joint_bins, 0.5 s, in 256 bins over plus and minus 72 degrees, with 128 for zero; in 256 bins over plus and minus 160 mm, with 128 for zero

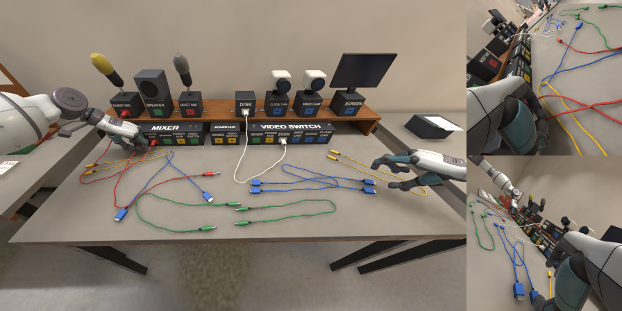R joints 116 101 -100 106 161 -45 -92, 565 -502 65, 30 40 -87, 52 69 50, 40, tips 22 17 145, 22 100 147, 9 54 93. L joints 118 69 -93 89 121 -60 -73, 744 416 22, 12 2 -99, -19 98 0, 0, tips 25 -49 133, 28 -68 134, 9 -56 79. Torso joints 327. Base. Head 0 45. Camera 246 0 480, 71 0 -71, 0 -100 0

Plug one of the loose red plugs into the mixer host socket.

128 128 128 128 128 128 128 85 128 128 128 128 128 128 128 128 128 130 124 126 122 130 127 126 0 128 128 128 128 128 128 128 128 128 128 128 128 128 128 128
